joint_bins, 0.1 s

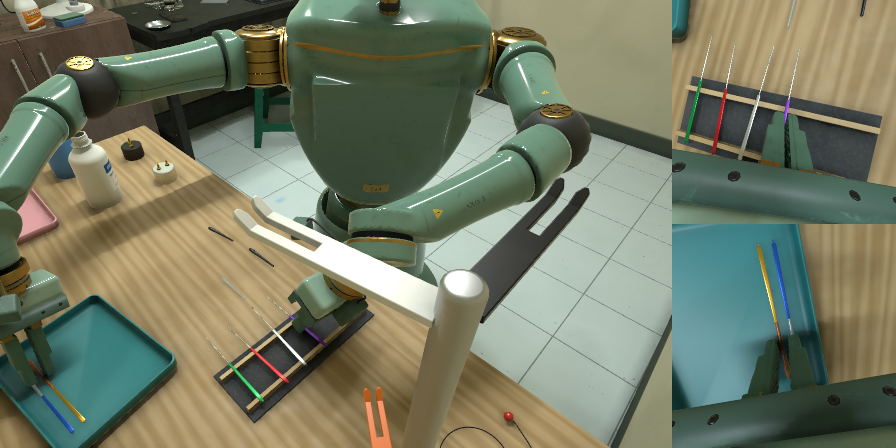R joints 118 55 -109 61 -96 75 -76, 698 -465 21, 30 10 -95, 82 -54 20, 12. L joints 112 0 -100 61 137 -71 119, 608 -121 24, -8 -48 -87, -73 62 -27, 3. Torso joints 124. Camera 984 -58 534, -76 -3 -65, -4 100 0

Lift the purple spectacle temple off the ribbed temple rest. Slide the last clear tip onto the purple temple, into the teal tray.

135 130 127 135 124 134 132 28 134 128 129 130 131 125 136 0 128
